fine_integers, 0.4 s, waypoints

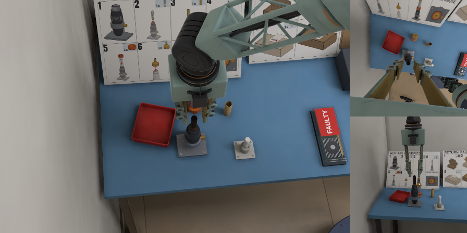R 681 -379 216, -2 -1 -100, -100 0 2, 40. Camera 792 142 1362, -5 -41 -91, -99 10 1
68139,-37871,21642,22062,-22058,-94,3977

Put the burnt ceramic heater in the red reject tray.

68249,-37861,19110,22187,-22186,11,3977
